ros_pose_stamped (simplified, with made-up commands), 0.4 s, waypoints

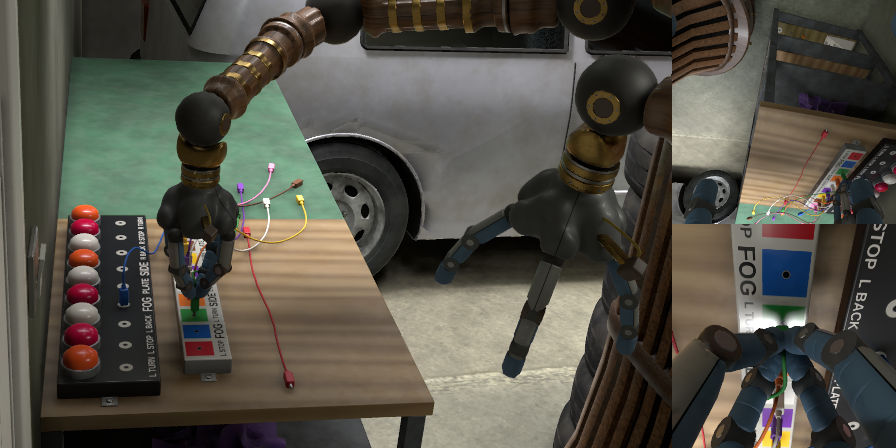R 736 -128 86, 0 0 -100, 74 -67 0, 2, tips 0 -11 179, 11 0 181, 0 11 181, -11 0 181. L 394 368 322, 5 -20 -98, 53 83 -15, 195, tips 0 110 179, 110 0 179, 0 -110 179, -110 0 179. Base. Camera 892 1336 885, -23 -88 -42, -97 21 10
right_pose: {position: {x: 0.7363, y: -0.1279, z: 0.0859}, orientation: {x: 0.914, y: 0.406, z: 0.000, w: 0.002}}
right_gripper: {position: 0.0019}
right_thumb: {thumb_x: 0.0000, thumb_y: -0.0109, thumb_z: 0.1794}
right_index: {index_x: 0.0106, index_y: 0.0005, index_z: 0.1806}
right_middle: {middle_x: -0.0003, middle_y: 0.0106, middle_z: 0.1808}
right_ring: {ring_x: -0.0110, ring_y: 0.0000, ring_z: 0.1806}
left_pose: {position: {x: 0.3943, y: 0.3679, z: 0.3221}, orientation: {x: 0.273, y: 0.956, z: -0.092, w: 0.051}}
left_gripper: {position: 0.1954}
left_thumb: {thumb_x: 0.0000, thumb_y: 0.1098, thumb_z: 0.1788}
left_index: {index_x: 0.1098, index_y: 0.0000, index_z: 0.1788}
left_middle: {middle_x: 0.0000, middle_y: -0.1098, middle_z: 0.1788}
left_ring: {ring_x: -0.1098, ring_y: 0.0000, ring_z: 0.1788}
base: {forward: 0.0000, left: 0.0000, turn_left: 0.000}

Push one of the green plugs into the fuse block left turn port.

right_pose: {position: {x: 0.7355, y: -0.1299, z: 0.0796}, orientation: {x: 0.914, y: 0.406, z: 0.000, w: 0.002}}
right_gripper: {position: 0.0000}
right_thumb: {thumb_x: 0.0000, thumb_y: -0.0036, thumb_z: 0.1754}
right_index: {index_x: -0.0013, index_y: -0.0002, index_z: 0.1745}
right_middle: {middle_x: -0.0003, middle_y: -0.0015, middle_z: 0.1740}
right_ring: {ring_x: 0.0008, ring_y: 0.0000, ring_z: 0.1740}
left_pose: {position: {x: 0.3945, y: 0.3676, z: 0.3221}, orientation: {x: 0.273, y: 0.956, z: -0.091, w: 0.051}}
base: {forward: -0.0002, left: 0.0000, turn_left: 0.000}
